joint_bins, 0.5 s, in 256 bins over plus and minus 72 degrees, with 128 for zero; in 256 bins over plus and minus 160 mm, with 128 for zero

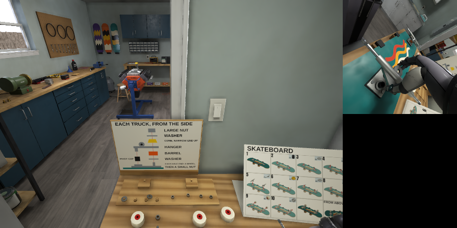R joints 114 97 62 101 -56 -85 -90, 348 -349 132, 2 1 -100, -2 100 1, 56, tips 13 5 105, 19 74 105, 5 74 105, -8 36 47. Torso joints 789. Base. Head 0 25. Camera 142 -3 674, 90 0 -43, 0 -100 0

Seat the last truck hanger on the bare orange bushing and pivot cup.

128 128 127 128 128 129 127 131 128 128 128 128 128 128 128 128 128 128 128 128 128 128 128 128 128 128
